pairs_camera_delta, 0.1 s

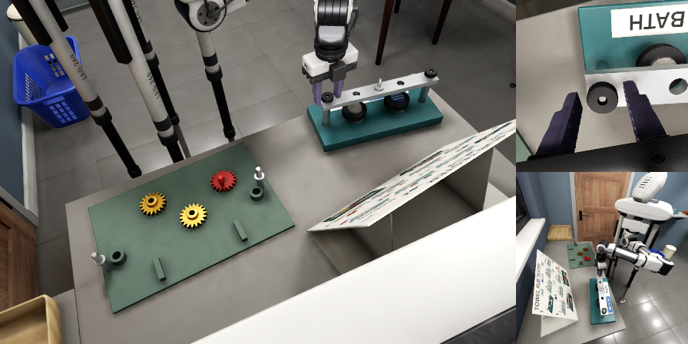R 164 -181 898, 10 59 80, 92 -36 15, 42. Camera 1580, -10 -59 -80

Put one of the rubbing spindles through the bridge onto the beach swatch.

position x=+0 y=-3 z=-4
